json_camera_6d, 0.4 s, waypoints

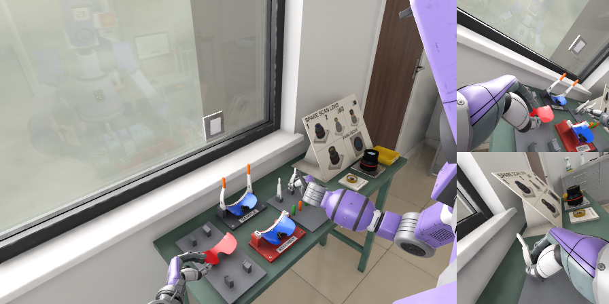R 261 131 1135, -52 20 83, 77 -33 56, 1, tips 16 39 124, 24 54 126, 6 54 125, -10 40 63. L -65 303 760, 73 4 69, 63 36 -69, 16, tips 15 -31 124, 23 -62 125, 6 -62 125, -10 -40 66. Base. Camera 759, -6 -86 -51
{"right": {"position": [0.261, 0.131, 1.135], "rotation": [-0.380, -0.925, -0.020, 0.765, -0.326, 0.555], "gripper": 0.001, "thumb": [0.016, 0.039, 0.124], "index": [0.024, 0.054, 0.126], "middle": [0.006, 0.054, 0.125], "ring": [-0.010, 0.040, 0.063]}, "left": {"position": [-0.065, 0.303, 0.760], "rotation": [0.273, -0.931, -0.242, 0.629, 0.363, -0.687], "gripper": 0.016, "thumb": [0.015, -0.031, 0.124], "index": [0.023, -0.062, 0.125], "middle": [0.006, -0.062, 0.125], "ring": [-0.010, -0.040, 0.066]}, "base": [0.000, 0.000, 0.000]}

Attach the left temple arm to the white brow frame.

{"right": {"position": [0.266, 0.102, 1.104], "rotation": [-0.375, -0.927, -0.018, 0.771, -0.323, 0.549], "gripper": 0.000, "thumb": [0.017, 0.059, 0.115], "index": [0.022, 0.043, 0.121], "middle": [0.006, 0.045, 0.120], "ring": [-0.010, 0.041, 0.059]}, "left": {"position": [-0.065, 0.303, 0.760], "rotation": [0.275, -0.931, -0.240, 0.629, 0.363, -0.687], "gripper": 0.016, "thumb": [0.015, -0.031, 0.124], "index": [0.023, -0.062, 0.125], "middle": [0.006, -0.062, 0.125], "ring": [-0.010, -0.040, 0.066]}, "base": [0.000, 0.000, 0.000]}
